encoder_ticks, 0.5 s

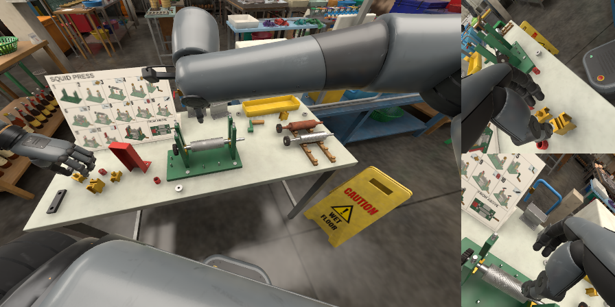R joints 114 28 -83 103 77 -68 79, 482 208 1041, 0 0 -100, 89 46 0, 53, tips 16 12 124, 27 80 125, 6 81 125, -16 81 121. L joints -44 62 59 108 117 -103 -75, 259 543 913, 1 -1 -100, -35 94 -1, 39, tips 17 -19 124, 26 -74 125, 6 -75 125, -15 -75 121. Torso joints 562. Base. Head 14 50. Camera 125 19 1312, 62 16 -77, 25 -97 0
3342,2368,1108,3224,2924,1278,2948,53,16,12,124,27,80,125,6,81,125,-16,81,121,1549,2753,2718,3279,3378,879,1191,39,17,-19,124,26,-74,125,6,-75,125,-15,-75,121,562,0,0,2048,2211,2619

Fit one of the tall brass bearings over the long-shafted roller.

3342,2367,1108,3223,2924,1278,2948,52,16,12,124,27,80,124,6,82,125,-16,82,121,1552,2746,2695,3280,3365,888,1173,39,17,-19,124,26,-74,125,6,-75,125,-15,-74,121,562,0,0,2048,2211,2619
